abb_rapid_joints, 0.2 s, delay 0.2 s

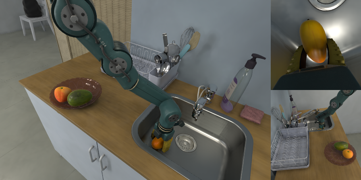R joints -36 5 18 28 3 -52 -22, 278 137 725, -4 3 -100, 82 -57 -5, 61. Torso joints 498. Camera 287 -321 1390, -25 75 -62, 93 36 6
MoveAbsJ [-35.5,5.3,18.0,27.6,3.3,-52.1,-21.8], vmax, fine, tool0;
g_MoveTo 61.0;
Set_torso [498.2];

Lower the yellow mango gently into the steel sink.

MoveAbsJ [-35.5,7.3,15.9,26.1,3.4,-50.4,-21.9], vmax, fine, tool0;
g_MoveTo 56.9;
